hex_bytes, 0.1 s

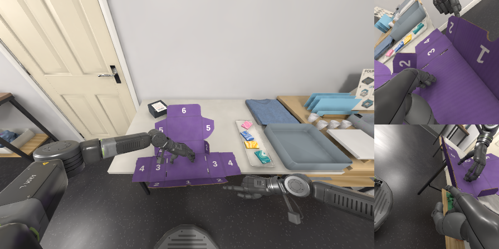R 263 625 199, -6 100 3, -94 -6 35, 0, tips 32 78 95, 27 143 97, 5 40 64, -10 38 59, -22 37 54. L -28 613 365, 2 100 1, -99 2 -11, 96, tips 15 8 123, 21 -106 124, 4 -107 125, -13 -107 122, -28 -105 102. Base. Head 0 41. Camera 1409, 0 68 73, 100 0 0

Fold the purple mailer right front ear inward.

7868297D18517F57C2FF48008008008008008008008008008008008008008008007F97FE804800800800001800800800800800800800800800800800800800800800800800800800800
